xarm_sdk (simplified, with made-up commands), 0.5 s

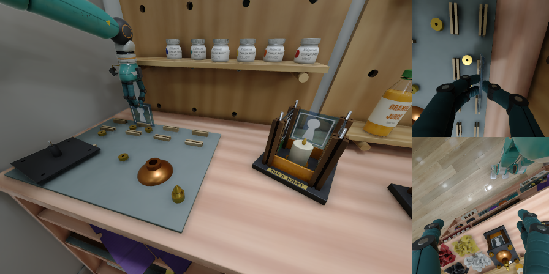R 270 -326 386, 0 0 -100, 0 100 0, 126, tips 0 -75 146, 12 74 147, -12 74 147. L 394 660 111, 2 1 -100, 88 48 3, 0, tips 0 9 145, 12 -7 147, -12 -7 146. Base. Head 45 32. Camera 172 64 317, 60 60 -53, 71 -71 0
right.set_servo_cartesian([269.7, -326.2, 386.1, 179.9, 0.0, -179.9])
right.set_gripper_position(850)
right.move_thumb(0.0, -74.9, 145.6)
right.move_index(11.5, 73.6, 146.7)
right.move_middle(-11.5, 73.6, 146.7)
left.set_servo_cartesian([394.2, 660.0, 110.9, 178.5, 0.2, 118.7])
left.set_gripper_position(0)
left.move_thumb(0.0, 9.2, 144.8)
left.move_index(11.5, -6.7, 146.5)
left.move_middle(-11.5, -7.1, 146.2)
base.move(0.0, 0.0, 0.0)
head.move(45.0, 32.0)

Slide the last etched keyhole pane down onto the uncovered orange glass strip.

right.set_servo_cartesian([269.5, -326.5, 386.1, 179.9, 0.0, -179.9])
left.set_servo_cartesian([398.6, 582.8, 164.6, 179.2, 0.4, 115.1])
left.move_thumb(0.0, -5.8, 137.7)
left.move_index(11.5, 5.1, 140.7)
left.move_middle(-11.5, 3.1, 141.7)
head.move(44.8, 32.0)
